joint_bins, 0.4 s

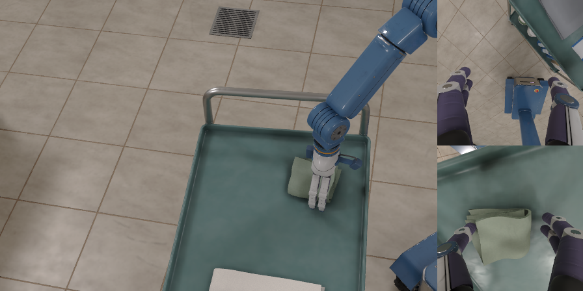R joints 135 4 87 -6 -48 -38, 592 -258 834, -1 -2 -100, 78 62 -3, 112, tips 0 -67 144, 12 62 147, -12 61 147. L joints 124 0 66 0 -57 90, 659 225 826, 0 0 -100, 0 -100 0, 126, tips 0 75 145, 12 -74 147, -12 -74 147. Torso joints 599. Camera 1274 558 2261, -29 -57 -77, -85 52 -7

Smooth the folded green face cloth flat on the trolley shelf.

134 132 134 132 134 125 227 128 129 129 128 130 128 128 129 128 128 128 127 128 128 128 255 128 128 128 128 128 128 128 128 128 128
